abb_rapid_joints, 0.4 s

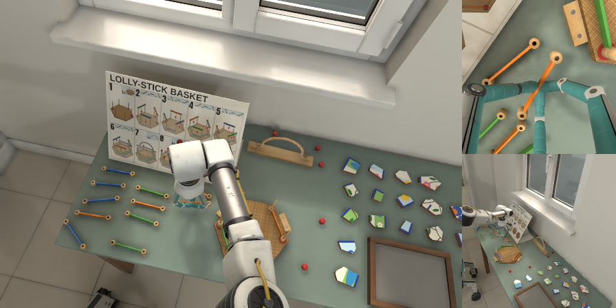R joints 57 31 -77 68 -115 75 18, 572 -143 39, 0 0 -100, -95 -32 0, 0, tips 0 -7 198, 4 3 198, -3 3 199. Torso joints 457. Base. Camera 287 -320 972, 46 12 -88, 36 -93 6
MoveAbsJ [57.3,30.9,-76.6,67.5,-114.8,75.3,18.1], vmax, fine, tool0;
g_MoveTo 0.0;
Set_thumb [0.0,-7.5,197.6];
Set_index [4.1,3.1,198.4];
Set_middle [-2.6,3.1,198.6];
Set_torso [457.0];
Set_base [0.0,0.0,0.0];

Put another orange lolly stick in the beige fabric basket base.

MoveAbsJ [62.7,37.2,-73.8,70.2,-110.2,82.2,16.8], vmax, fine, tool0;
g_MoveTo 52.9;
Set_thumb [0.0,21.8,183.7];
Set_index [-33.1,-18.9,175.0];
Set_middle [33.4,-19.2,175.2];
Set_base [0.0,0.2,0.0];
